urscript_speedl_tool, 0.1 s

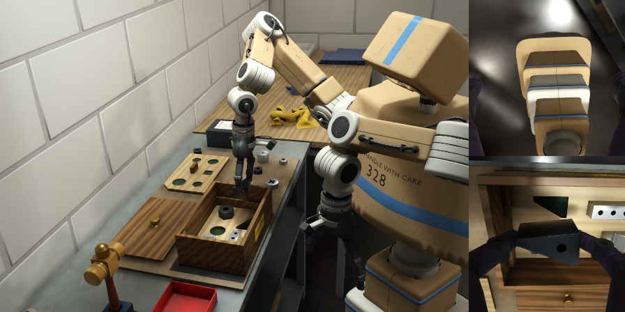R -10 655 1120, -2 100 -4, -33 -4 -94, 53, tips 0 -34 145, 0 36 146. L 169 668 786, 0 100 0, -56 0 83, 126, tips 0 75 146, 0 -74 147. Camera 815, -3 45 89, 100 6 0

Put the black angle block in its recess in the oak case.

speedl(in_tool([0.020, 0.017, 0.206, -0.01, -0.02, 0.23]), a=5) # right
rq_move(177) # right
set_thumb([0.000, 0.000, 0.000]) # right
set_index([0.000, 0.000, 0.000]) # right
speedl(in_tool([0.000, 0.000, 0.000, 0.00, 0.00, 0.00]), a=5) # left
rq_move(0) # left
set_thumb([0.000, 0.000, 0.000]) # left
set_index([0.000, 0.000, 0.000]) # left
